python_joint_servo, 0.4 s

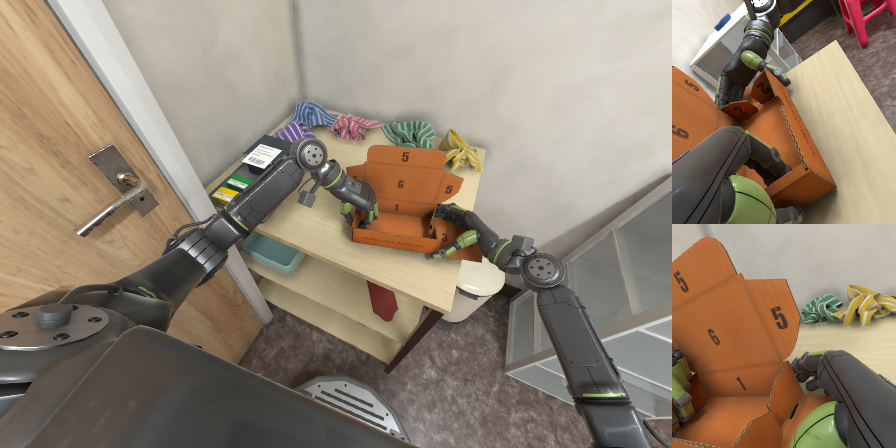R joints 23 27 -26 87 88 -40 5, 536 -66 832, -4 87 -49, 97 15 20, 96, tips 16 -21 118, 21 112 121, 4 111 122, -12 107 121, -27 102 103. L joints 40 28 -32 88 74 -82 -49, 498 114 822, 3 -7 -100, -16 98 -8, 10, tips 14 -30 125, 23 -53 124, 6 -57 124, -10 -44 55, -22 -42 51. Torso joints 372. Base. Camera 92 26 1334, 59 22 -78, 35 -94 0
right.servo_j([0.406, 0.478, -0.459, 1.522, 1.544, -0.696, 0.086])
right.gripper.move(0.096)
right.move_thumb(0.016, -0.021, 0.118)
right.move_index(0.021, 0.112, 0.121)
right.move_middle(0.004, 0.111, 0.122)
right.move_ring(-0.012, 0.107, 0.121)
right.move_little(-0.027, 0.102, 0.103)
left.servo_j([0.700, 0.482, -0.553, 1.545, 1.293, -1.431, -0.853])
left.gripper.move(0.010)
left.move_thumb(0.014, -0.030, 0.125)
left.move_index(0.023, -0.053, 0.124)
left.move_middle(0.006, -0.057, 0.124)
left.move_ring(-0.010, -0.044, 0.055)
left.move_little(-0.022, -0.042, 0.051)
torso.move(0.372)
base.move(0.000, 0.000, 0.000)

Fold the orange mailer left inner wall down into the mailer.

right.servo_j([0.404, 0.478, -0.460, 1.524, 1.543, -0.695, 0.089])
right.move_thumb(0.016, -0.018, 0.119)
right.move_index(0.022, 0.110, 0.122)
right.move_little(-0.027, 0.097, 0.106)
left.servo_j([0.700, 0.484, -0.552, 1.549, 1.294, -1.433, -0.850])
left.gripper.move(0.000)
left.move_thumb(0.016, -0.041, 0.122)
left.move_middle(0.006, -0.056, 0.123)
left.move_ring(-0.010, -0.043, 0.057)
left.move_little(-0.021, -0.042, 0.052)
